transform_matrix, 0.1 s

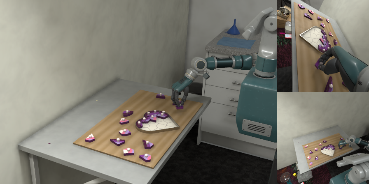R 433 -254 65, -1 0 -100, 63 77 0, 6, tips 15 36 124, 24 57 125, 7 57 125, -10 41 57, -22 41 52. Base. Camera -103 1299 849, 41 -82 -41, -89 -45 2
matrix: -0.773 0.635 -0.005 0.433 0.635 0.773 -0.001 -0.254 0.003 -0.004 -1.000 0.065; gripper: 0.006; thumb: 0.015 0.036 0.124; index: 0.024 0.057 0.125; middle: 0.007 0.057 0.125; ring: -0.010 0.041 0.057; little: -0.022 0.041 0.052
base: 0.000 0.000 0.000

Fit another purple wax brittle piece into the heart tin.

matrix: -0.617 0.787 -0.005 0.445 0.787 0.618 0.001 -0.224 0.004 -0.004 -1.000 0.072; gripper: 0.000; thumb: 0.016 0.045 0.122; index: 0.023 0.052 0.123; middle: 0.006 0.052 0.123; ring: -0.010 0.042 0.056; little: -0.022 0.042 0.051
